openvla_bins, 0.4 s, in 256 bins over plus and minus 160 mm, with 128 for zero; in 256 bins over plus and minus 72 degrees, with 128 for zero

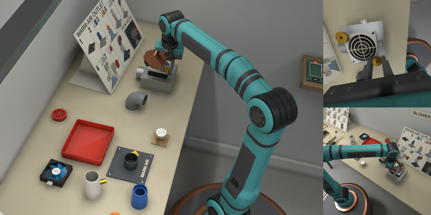R 22 -160 1861, -8 69 72, 99 16 -4, 25. Camera 1326, 8 -70 -71

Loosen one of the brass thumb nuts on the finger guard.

128 128 128 125 149 149 92
